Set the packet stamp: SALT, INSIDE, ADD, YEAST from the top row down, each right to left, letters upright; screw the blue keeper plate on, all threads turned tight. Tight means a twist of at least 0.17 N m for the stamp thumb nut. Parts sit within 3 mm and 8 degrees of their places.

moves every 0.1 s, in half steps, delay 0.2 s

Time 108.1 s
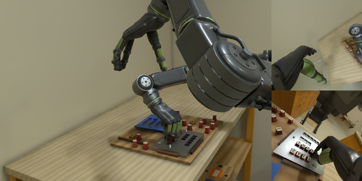C516 R529614495501600498584498446001t516535624i516559625m507545563r490543556l478542551e573561535 L505534435500600500591500459096t515512623i521394624m504394625r487393622l472396602e536525360

hold
Rt500497500m500500502r500499501l500499501
Rm500499505r500498504
Rt499499500i499501500m500499504r500499504l501498505
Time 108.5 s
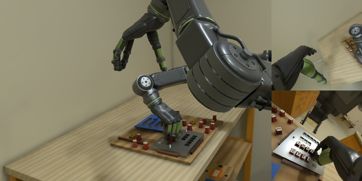C516 R529615495501600498584498446008t516531625i516563625m507545563r490543556l478542551e573561535 L505534435500600500591500459096t515512623i521394624m504394625r487393622l472396602e536525360

R502492502m499499507r500499507l501499504
R502482502l501498504
R498470502500506500500m499500505r500499505l501499503
R493462505500516500500t500499500i500501500m500500502r500500502
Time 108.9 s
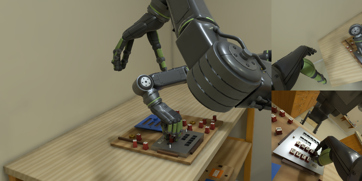C516 R529614495501600498584498446009t516530625i515564626m506543570r490541562l479540555e573560535 L505534435500600500591500459096t515512623i521394624m504394625r487393622l472396602e536525360

R482472513500534500500m500500502r500500502l500500502e504480513
R467488520500554502500
R457496524500568502500l500500501
R454498526500576500500m500501501l500500501
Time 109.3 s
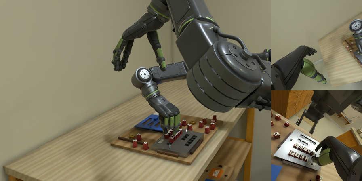C516 R527608496500600498576499435010t515529625i515565626m506543573r490540565l479539558e573557537 L505534435500600500591500459096t515512623i521394624m504394625r487393622l472396602e536525360

R452498527500578500500
R451498525502578502500
R453498524502580502500e522498535
R454498526500580502500e518490533
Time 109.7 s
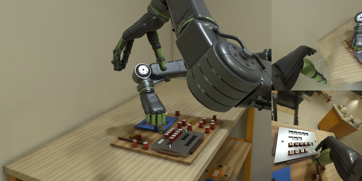C516 R516608502499600499529499404011t515529625i515565626m506543574r490540566l478539559e577558543 L505534436500600500591500459096t515512623i521394624m504394625r487393622l472396602e536525360

R452498527500576502500
R455498524502572502500
R467504518502556502500
R478510512500540502500
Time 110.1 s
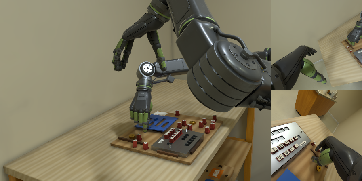C516 R505608508499600500470500405011t515529625i515565626m506544574r490540566l478539559e581557549 L505534435500600500591500459096t515512623i521394624m504394625r487393622l472396602e536525360

R489514506500522500500
R498514502
R502508500
R502500502500500502500
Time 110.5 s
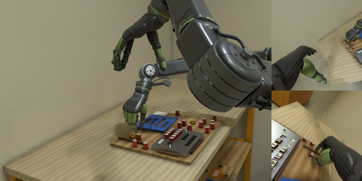C516 R499610510499600501441501419011t515529625i515565626m506544574r490540566l478539559e583557551 L505534435500600500591500459096t515512623i521394624m504394625r487393622l472396602e536525360

hold
R504498501
hold
hold
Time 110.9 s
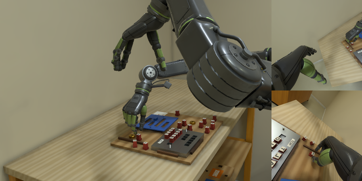C516 R498611511499600501441500419011t515529625i515565626m506544574r490540566l478539559e583557551 L505534435500600500591500459096t515512623i521394624m504394625r487393622l472396602e536525360

hold
R504506497
R505516495
R506522497
R504520499t499505500i500494500
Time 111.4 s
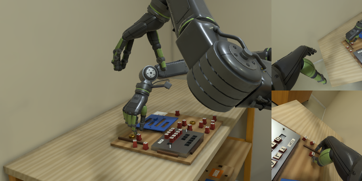C516 R498612510499600501441500419011t515529625i515565626m506544574r490540566l478539559e583558551 L505534435500600500591500459096t515512623i521394624m504394625r487393622l472396602e536525360

R504512499
Rt500505500i501494500
Rt500505500i501495500
Rt501504499i501495499
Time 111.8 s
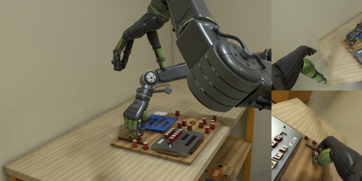C516 R499616510499600501441500419004t515533625i515560626m506544574r490540566l478539559e583560551 L505534435500600500591500459096t515512623i521394624m504394625r487393622l472396602e536525360

Rt501508497i501491497m500500497r500500498l501501498
R502496502t501511496i502488495r500500497
R502488502m500500497l501501497
R502478502t501512496m500500497r500500497
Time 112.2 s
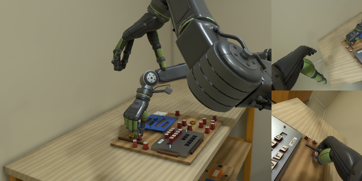C516 R499616510499600501441501419002t515534625i516558626m506544574r490540566l479539559e583560551 L505534435500600500591500459096t515512623i521394624m504394625r487393622l472396602e536525360

R506458499498504498500m500500497r500500497l500500498e501476506
R510444496498510498500m500500497l500500498e506466513
R521456490494528499500m500500497r500500497l500500498e526464532
R534474484488548500500e540470546
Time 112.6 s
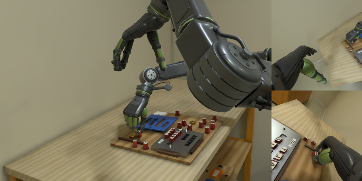C516 R499612510499600501440500420001t515535624i516558625m506544570r490541562l479540556e583557552 L504534435500600500591500459096t515512623i521394624m504394625r487393622l472396602e536525360

R542488483486554502500i501488496m500500497r500501497l500501498
R541494481486552502500
R541500479486552502500m500500497r500501497l500501498e531498527 Le499502504
R541498477487554504500e526522520
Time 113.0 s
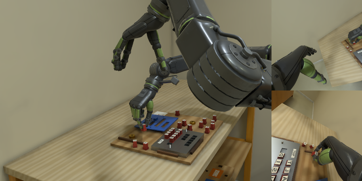C516 R505605506498600494419495442001t515535624i516558625m506544567r490541559l479540554e590550560 L505534435500600500591500459096t515512623i521394624m504394625r487393622l472396602e536525360

R541500477487556506500e518524513
R543498476487558508500m500501498r500501499l500501499e516534509
R552502473488566510500e503560493
R555496468488578514500e484566476
